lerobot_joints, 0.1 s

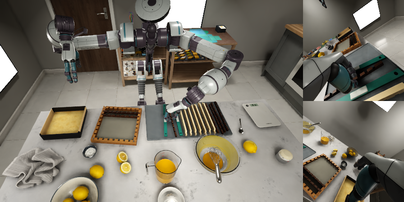R joints 99 84 -33 117 -94 92 -150, 573 -475 364, 0 -1 -100, 100 0 0, 119, tips 21 -14 152, 30 130 154, 6 130 155. L joints 113 48 -92 103 110 -53 -42, 682 77 26, 0 -3 -100, -2 100 -3, 6, tips 22 -44 152, 30 -70 154, 6 -71 154. Torso joints 425. Base. Camera 1414 -140 913, -71 8 -70, 10 99 0
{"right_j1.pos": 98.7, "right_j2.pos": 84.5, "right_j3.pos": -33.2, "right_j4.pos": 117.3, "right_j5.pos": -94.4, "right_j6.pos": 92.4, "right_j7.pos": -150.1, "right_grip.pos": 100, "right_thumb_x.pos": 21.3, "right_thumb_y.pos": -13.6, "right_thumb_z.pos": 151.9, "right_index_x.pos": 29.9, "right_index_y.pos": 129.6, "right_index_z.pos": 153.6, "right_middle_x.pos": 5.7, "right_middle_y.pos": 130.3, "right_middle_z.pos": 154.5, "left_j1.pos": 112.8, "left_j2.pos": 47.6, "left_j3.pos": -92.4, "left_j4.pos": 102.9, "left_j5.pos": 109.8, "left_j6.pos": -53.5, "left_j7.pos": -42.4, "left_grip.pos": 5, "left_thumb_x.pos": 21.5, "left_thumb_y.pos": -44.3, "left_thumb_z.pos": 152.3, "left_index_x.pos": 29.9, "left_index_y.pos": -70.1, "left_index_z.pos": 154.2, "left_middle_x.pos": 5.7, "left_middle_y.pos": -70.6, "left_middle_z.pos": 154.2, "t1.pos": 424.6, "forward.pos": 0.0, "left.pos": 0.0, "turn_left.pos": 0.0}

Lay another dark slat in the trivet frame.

{"right_j1.pos": 98.7, "right_j2.pos": 84.5, "right_j3.pos": -33.2, "right_j4.pos": 117.3, "right_j5.pos": -94.4, "right_j6.pos": 92.4, "right_j7.pos": -150.1, "right_grip.pos": 100, "right_thumb_x.pos": 21.2, "right_thumb_y.pos": -13.5, "right_thumb_z.pos": 151.9, "right_index_x.pos": 30.0, "right_index_y.pos": 129.5, "right_index_z.pos": 153.6, "right_middle_x.pos": 5.7, "right_middle_y.pos": 130.2, "right_middle_z.pos": 154.5, "left_j1.pos": 113.2, "left_j2.pos": 47.7, "left_j3.pos": -92.0, "left_j4.pos": 103.1, "left_j5.pos": 110.0, "left_j6.pos": -54.0, "left_j7.pos": -42.1, "left_grip.pos": 0, "left_thumb_x.pos": 22.5, "left_thumb_y.pos": -54.2, "left_thumb_z.pos": 149.5, "left_index_x.pos": 29.6, "left_index_y.pos": -63.3, "left_index_z.pos": 152.1, "left_middle_x.pos": 6.0, "left_middle_y.pos": -67.2, "left_middle_z.pos": 153.0, "t1.pos": 424.6, "forward.pos": 0.1, "left.pos": 0.1, "turn_left.pos": 0.0}
